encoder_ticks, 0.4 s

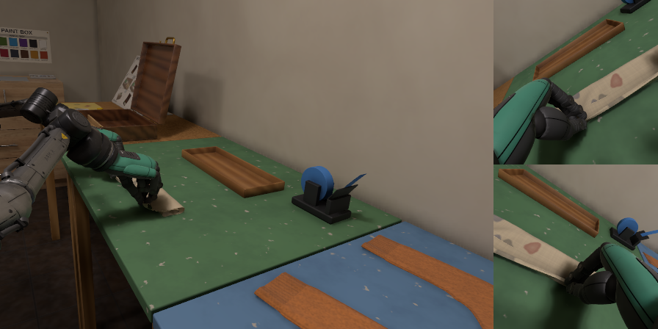R joints 31 48 -55 131 3 -70 71, 448 -85 807, 21 15 -96, 98 2 22, 0, tips 15 42 125, 24 49 125, 6 51 125, -10 43 57, -22 41 52. L joints 20 45 -45 134 -2 -72 66, 437 97 807, 23 -14 -96, -97 -1 -23, 0, tips 18 -40 125, 24 -52 126, 7 -49 125, -10 -43 57, -22 -41 52. Torso joints 218. Base. Camera 229 -752 1120, 55 77 -31, 82 -56 8
2406,2596,1418,3541,2081,1246,2859,0,15,42,125,24,49,125,6,51,125,-10,43,57,-22,41,52,2270,2558,1531,3568,2028,1234,2796,0,18,-40,125,24,-52,126,7,-49,125,-10,-43,57,-22,-41,52,218,0,0,2048

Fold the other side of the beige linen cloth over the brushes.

2409,2600,1424,3555,2090,1235,2856,26,15,26,124,24,67,125,7,67,125,-10,41,65,-22,39,57,2272,2558,1534,3580,2033,1222,2793,31,15,-24,124,24,-70,125,7,-70,125,-10,-41,65,-21,-39,59,218,0,0,2048
